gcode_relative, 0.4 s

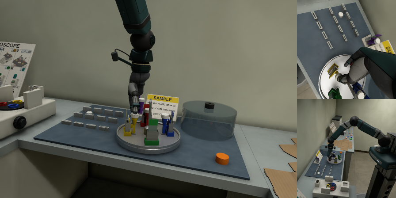R 474 -308 84, -61 0 -79, 79 2 -61, 24, tips 14 16 125, 15 66 125, 6 43 74. Base. Camera -186 -270 313, 96 -12 -26, -10 -99 7

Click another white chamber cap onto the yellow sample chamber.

G91 G1 X0.1 Y0.3 Z0.6 A0.0 B0.0 C0.0 S6.8
M100 (thumb) 1.3 4.2 -2.9
M100 (index) 0.2 3.6 0.0
